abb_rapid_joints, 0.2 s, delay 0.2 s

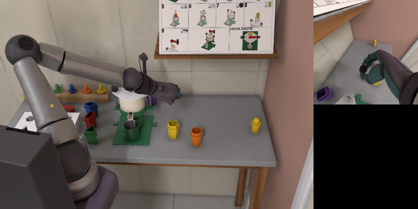R joints -47 50 -76 119 100 17 1, 552 -159 175, 59 8 -80, 13 -99 0, 21, tips 15 28 124, 23 65 125, 6 62 125, -10 43 56, -22 42 51. Torso joints 640. Base. Camera -479 -457 952, 75 26 -61, 29 -96 -5
MoveAbsJ [-47.5,50.3,-76.3,119.4,99.8,16.9,1.0], vmax, fine, tool0;
g_MoveTo 20.5;
Set_thumb [15.3,27.9,123.9];
Set_index [23.4,64.6,125.4];
Set_middle [6.4,62.1,125.4];
Set_ring [-10.4,43.0,55.6];
Set_little [-22.1,42.1,50.8];
Set_torso [639.5];
Set_base [0.0,0.0,0.0];

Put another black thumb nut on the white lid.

MoveAbsJ [-66.2,54.9,-98.7,118.8,64.9,33.3,32.5], vmax, fine, tool0;
g_MoveTo 5.6;
Set_thumb [16.3,40.8,121.1];
Set_index [22.4,57.9,123.7];
Set_middle [6.1,55.3,122.5];
Set_ring [-10.6,43.3,55.4];
Set_little [-21.6,41.8,51.2];
